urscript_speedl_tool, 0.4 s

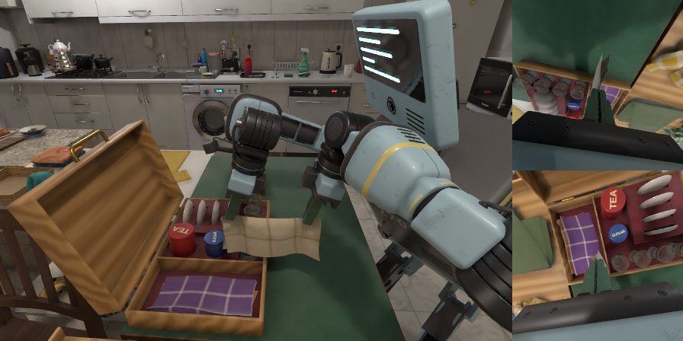R -61 377 518, -31 95 2, 8 1 100, 2. L 108 380 502, -29 96 4, -9 1 -100, 2. Base. Camera 1386, -1 46 89, 100 1 0

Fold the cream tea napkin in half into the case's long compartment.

speedl(in_tool([0.000, 0.000, 0.000, 0.00, 0.00, 0.00]), a=5) # right
rq_move(255) # right
speedl(in_tool([0.001, 0.000, 0.000, -0.01, -0.01, 0.00]), a=5) # left
rq_move(255) # left
set_base([0.014, -0.013, -0.003])
